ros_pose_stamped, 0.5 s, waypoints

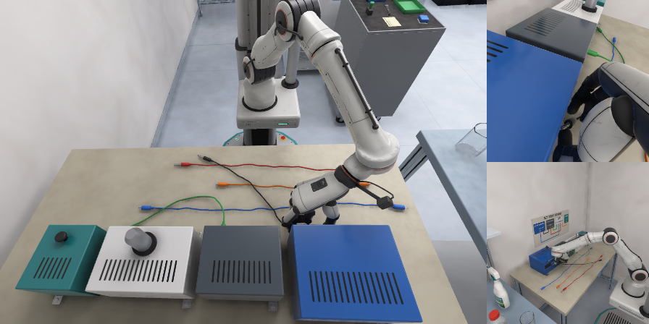R 731 134 894, 37 -1 -93, 0 -100 1, 15, tips 24 41 155, 24 92 156, 9 63 100, -14 59 87, -31 56 80. Base. Camera 955 -2 1564, -58 -7 -81, -3 100 -6
pose: {position: {x: 0.7309, y: 0.1337, z: 0.8937}, orientation: {x: 0.982, y: 0.002, z: 0.190, w: 0.005}}
gripper: {position: 0.0148}
thumb: {thumb_x: 0.0235, thumb_y: 0.0411, thumb_z: 0.1547}
index: {index_x: 0.0244, index_y: 0.0919, index_z: 0.1562}
middle: {middle_x: 0.0088, middle_y: 0.0626, middle_z: 0.0999}
ring: {ring_x: -0.0144, ring_y: 0.0589, ring_z: 0.0873}
little: {little_x: -0.0308, little_y: 0.0563, little_z: 0.0803}
base: {forward: 0.0000, left: 0.0000, turn_left: 0.000}

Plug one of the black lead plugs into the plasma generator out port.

pose: {position: {x: 0.7230, y: 0.1295, z: 0.8917}, orientation: {x: 0.982, y: 0.002, z: 0.189, w: 0.005}}
gripper: {position: 0.0095}
thumb: {thumb_x: 0.0243, thumb_y: 0.0435, thumb_z: 0.1547}
index: {index_x: 0.0244, index_y: 0.0886, index_z: 0.1562}
middle: {middle_x: 0.0087, middle_y: 0.0618, middle_z: 0.1046}
ring: {ring_x: -0.0143, ring_y: 0.0567, ring_z: 0.0934}
little: {little_x: -0.0305, little_y: 0.0558, little_z: 0.0843}
base: {forward: -0.0001, left: 0.0003, turn_left: 0.000}
